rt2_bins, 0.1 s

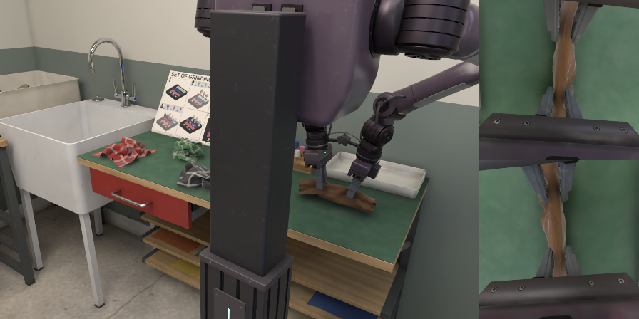R 392 -42 873, -1 21 -98, 100 4 0, 18. L 388 57 872, 1 -20 -98, -100 -4 0, 18. Base. Camera -664 -366 1404, 76 53 -38, 58 -81 2

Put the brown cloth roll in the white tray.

0 128 128 128 128 128 128 232 128 128 128 128 128 128 232 130 126 128
